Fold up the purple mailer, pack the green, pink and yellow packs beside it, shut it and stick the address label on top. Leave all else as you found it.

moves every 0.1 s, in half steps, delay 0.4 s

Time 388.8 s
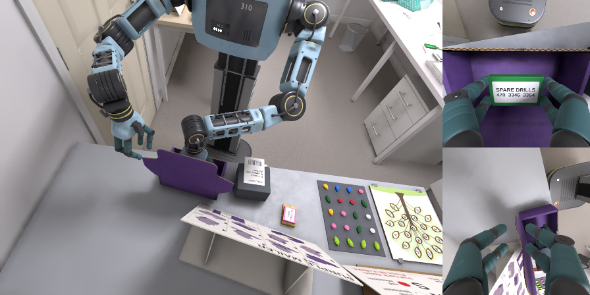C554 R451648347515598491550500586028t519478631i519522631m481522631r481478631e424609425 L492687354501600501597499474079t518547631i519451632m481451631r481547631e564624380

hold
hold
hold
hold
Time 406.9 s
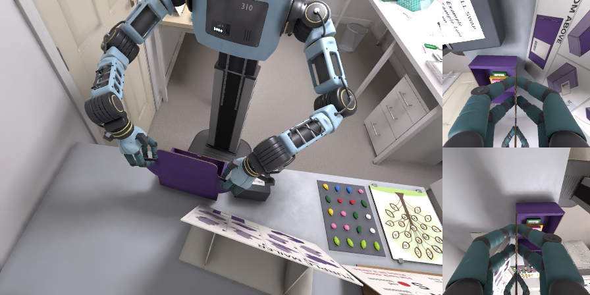C554 R457660345536593492525499597000t519494630i519507630m481507629r481494628e427615426 L519660328464593511475502403000t518506630i519493631m481493631r481506630e596613374

L504498501
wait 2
R501500504500510500500 L503500505500492500500
R502500507500522500500 L502502507500480500500
R505500512500538500500 L503502511498462499500
R506500514500550500500 L501500515499450497500
R505500516500556500500 L501500515501444498500e528502511
R506500514500556500500 L501500515500444500500
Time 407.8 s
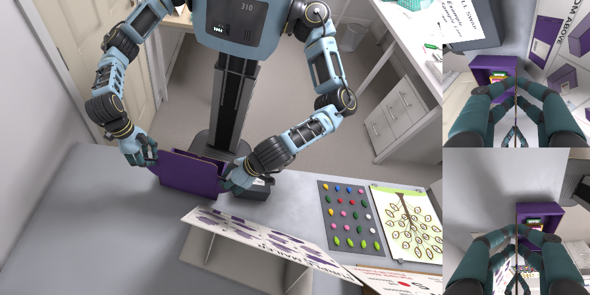C554 R457660345536593491528499596000t519494630i519507630m481507629r481494628e427615426 L520660328464593510477502403000t518506630i519493631m481493631r481506630e597613374

R506500513500552500500 L500500515500446500500
R506500513500548500500 L500500515500450500500
R508500513500544500500 L500500515500454500500
R508500513502544501500 L500500515500456500500
